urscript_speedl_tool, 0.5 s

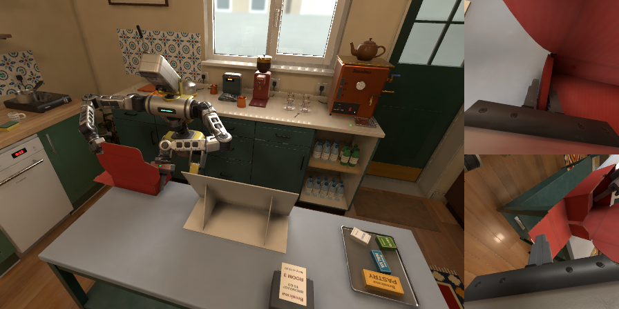R -669 729 1037, 55 74 -40, 65 -67 -36, 0. L -336 748 845, -11 81 -57, -96 6 27, 15. Base. Camera 800, 1 54 84, 100 -3 0

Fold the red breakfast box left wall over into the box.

speedl(in_tool([0.000, 0.000, 0.000, 0.00, 0.00, 0.00]), a=5) # right
rq_move(255) # right
speedl(in_tool([0.010, -0.001, -0.012, -0.02, -0.02, -0.02]), a=5) # left
rq_move(221) # left
set_base([0.000, 0.000, 0.000])
